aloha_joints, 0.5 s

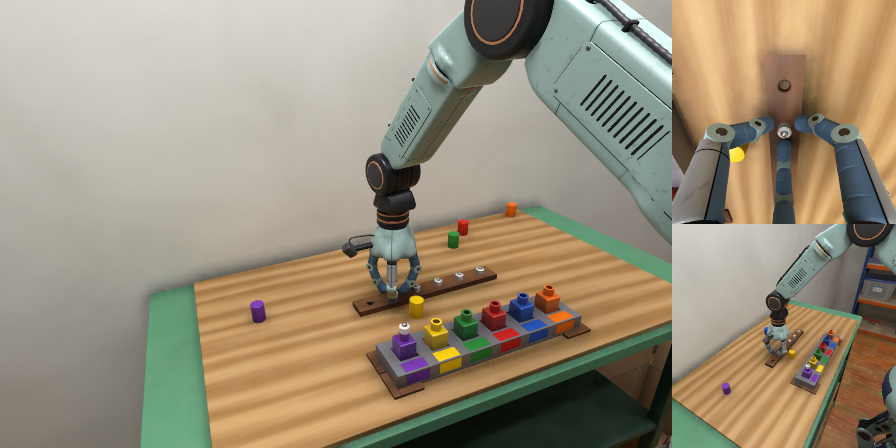R joints -9 44 92 -2 39 39, 541 83 890, 1 0 -100, 88 -48 1, 28, tips 0 -22 146, 19 11 146, -19 11 146. Torso joints 316. Base. Camera -115 401 1376, 87 -27 -42, -33 -94 -6
[-0.151, 0.770, 1.606, -0.026, 0.680, 0.675, 0.20, 0.000, -0.022, 0.146, 0.019, 0.011, 0.146, -0.019, 0.011, 0.146, 0.316, 0.000, 0.000, 0.000]

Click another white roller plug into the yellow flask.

[-0.151, 0.771, 1.606, -0.026, 0.679, 0.675, 0.13, 0.000, -0.016, 0.146, 0.014, 0.009, 0.146, -0.014, 0.008, 0.147, 0.316, 0.000, 0.000, 0.000]
